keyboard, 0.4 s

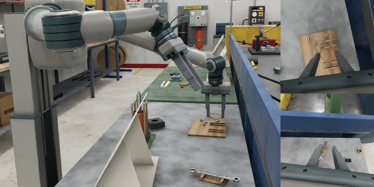R 180 228 1062, 54 82 -21, -36 0 -93, 38. L 353 487 1566, 6 98 18, 95 0 -31, 58. Base. Camera 561, -1 23 97, 100 3 0

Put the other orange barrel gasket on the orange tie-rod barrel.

L> a56 r53 s22 k2 e16 x5
